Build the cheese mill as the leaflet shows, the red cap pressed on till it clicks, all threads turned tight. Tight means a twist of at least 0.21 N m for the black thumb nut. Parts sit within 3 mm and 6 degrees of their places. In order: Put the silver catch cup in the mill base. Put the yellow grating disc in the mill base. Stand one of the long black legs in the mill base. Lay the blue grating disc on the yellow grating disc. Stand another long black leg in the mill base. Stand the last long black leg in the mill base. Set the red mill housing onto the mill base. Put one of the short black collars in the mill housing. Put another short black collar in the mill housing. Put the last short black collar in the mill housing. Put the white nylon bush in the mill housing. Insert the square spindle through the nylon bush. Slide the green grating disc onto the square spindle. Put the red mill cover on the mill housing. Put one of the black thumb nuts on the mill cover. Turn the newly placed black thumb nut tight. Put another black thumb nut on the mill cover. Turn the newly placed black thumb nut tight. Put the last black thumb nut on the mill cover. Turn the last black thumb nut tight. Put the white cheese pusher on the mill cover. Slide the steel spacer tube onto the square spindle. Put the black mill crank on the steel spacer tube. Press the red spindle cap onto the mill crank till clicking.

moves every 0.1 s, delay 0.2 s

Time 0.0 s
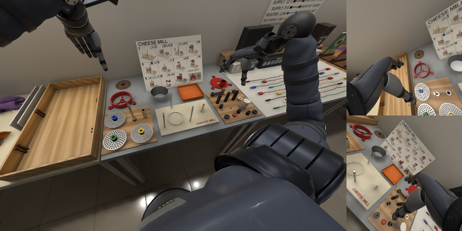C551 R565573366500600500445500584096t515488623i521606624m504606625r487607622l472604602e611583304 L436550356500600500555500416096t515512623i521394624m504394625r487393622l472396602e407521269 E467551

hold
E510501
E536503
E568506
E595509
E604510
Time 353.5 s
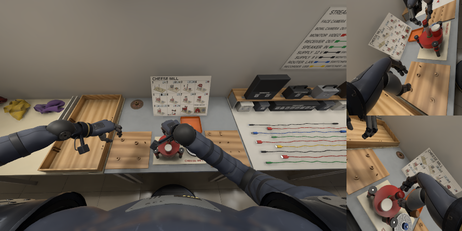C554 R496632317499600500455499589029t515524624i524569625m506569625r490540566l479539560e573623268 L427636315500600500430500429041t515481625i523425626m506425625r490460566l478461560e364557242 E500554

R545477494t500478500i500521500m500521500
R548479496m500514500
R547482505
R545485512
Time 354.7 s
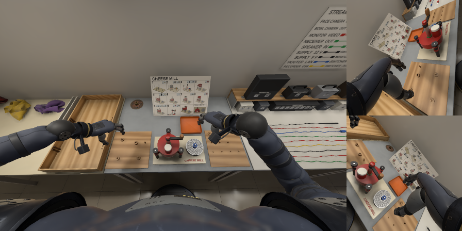C554 R539616316499600501455499589080t514499624i524594626m506594625r490540566l479539560e607611257 L427636316500600500430500429069t515495625i523411625m506411625r490460566l478461560e363557242 E500554

hold
hold
R501500499 L501499499
R501500500 L501499500
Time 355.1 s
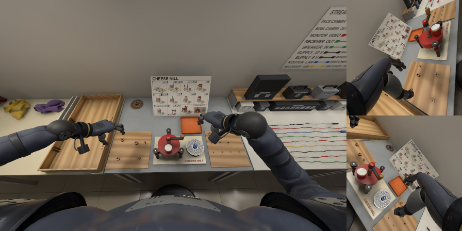C554 R539616316499600500455499589080t514499624i524594626m506594625r490540566l479539560e607611257 L427636315500600500430500429069t515495625i523411625m506411625r490460566l478461560e363557242 E500554

L501500500
hold
hold
hold
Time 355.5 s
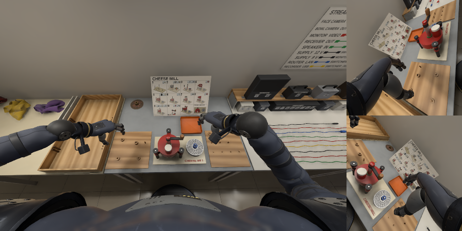C554 R539616315499600500455499589080t514499624i524594626m506594625r490540566l479539560e607611257 L428635315500600500430501429069t515495625i523411625m506411625r490460566l478461560e364557242 E500554

hold
hold
hold
hold
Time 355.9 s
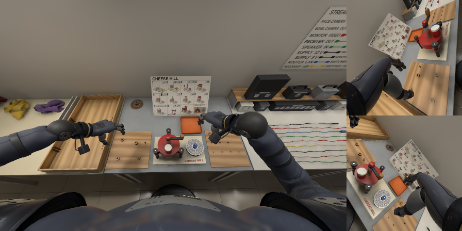C554 R539616315499600500455499589080t514499624i524594626m506594625r490540566l479539560e607611257 L428635315500600500430500429069t515495625i523411625m506411625r490460566l478461560e364557242 E500554

hold
hold
hold
hold
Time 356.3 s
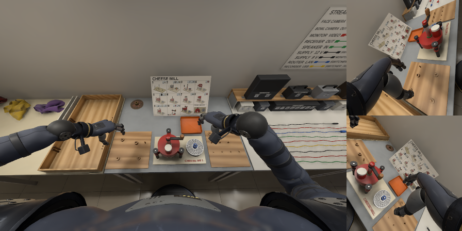C554 R539616315499600500455499589080t514499624i524594626m506594625r490540566l479539560e607611257 L428635315500600500430500429069t515495625i523411625m506411625r490460566l478461560e364557242 E500554

hold
hold
hold
hold
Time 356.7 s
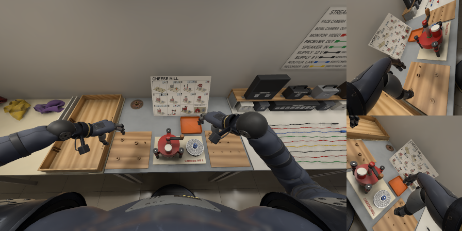C554 R539616315499600500455499589080t514499624i524594626m506594625r490540566l479539560e607611257 L428635315500600500430500429069t515495625i523411625m506411625r490460566l478461560e364557242 E500554

done
